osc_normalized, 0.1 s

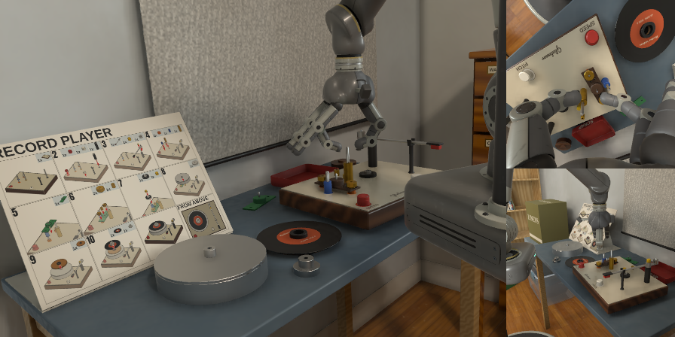R 470 89 153, 2 4 -100, 17 98 4, 30, tips 0 -27 158, 30 125 157, 0 26 160, -30 125 157. Base. Camera -485 604 390, 93 -28 -24, -31 -95 -9

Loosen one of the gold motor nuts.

[-0.001, 0.002, -0.087, 0.000, 0.000, 0.000, 0.61, 0.000, 0.000, 0.000, 0.000, 0.000, 0.000, 0.000, 0.000, 0.000, 0.000, 0.000, 0.000, 0.000, 0.000, 0.000]
